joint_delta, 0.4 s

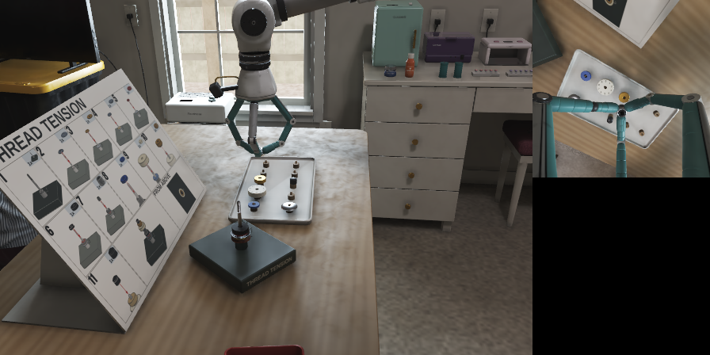R joints 76 44 -89 65 -96 78 -80, 623 -287 62, 0 0 -100, 21 -98 0, 11, tips 0 -12 167, 11 6 167, -11 6 167. Torso joints 470. Base. Camera 300 582 494, 30 -84 -45, -95 -32 -3

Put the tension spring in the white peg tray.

R467511513362523462180489t500506497i492494495m509497495 B500500500
